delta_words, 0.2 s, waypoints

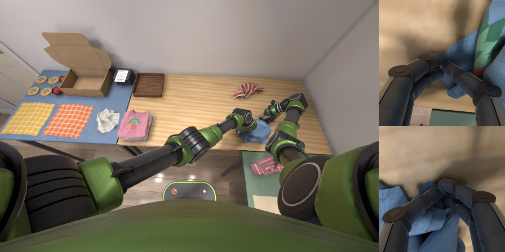R 497 833 462, 0 100 0, 98 0 -18, 0, tips 0 -10 146, 12 5 148, -12 5 148. L 330 834 367, 0 100 0, 100 0 0, 0, tips 0 9 146, 12 -4 147, -12 -4 147. Base. Head 0 63. Camera 852, 0 89 45, 100 0 0

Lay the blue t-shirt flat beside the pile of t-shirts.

R down 3 tipaway 0t500519490i500485492m500484491 L left 2 down 4 near 1 tipaway 0t500495498i500505498m500505498 B500500500
